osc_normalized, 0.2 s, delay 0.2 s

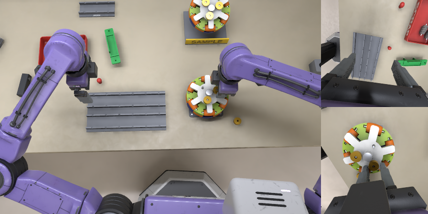R 467 -50 98, 0 0 -100, 100 -1 0, 32. L 438 361 177, 0 0 -100, 100 8 0, 94. Base. Camera 142 132 963, 29 1 -96, 4 -100 0

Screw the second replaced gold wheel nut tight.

[0.011, 0.001, 0.001, -0.001, 0.001, 0.263, 0.33, 0.000, 0.000, 0.000, 0.000, 0.000, 0.000, -1.00, 0.000, 0.000, 0.000]
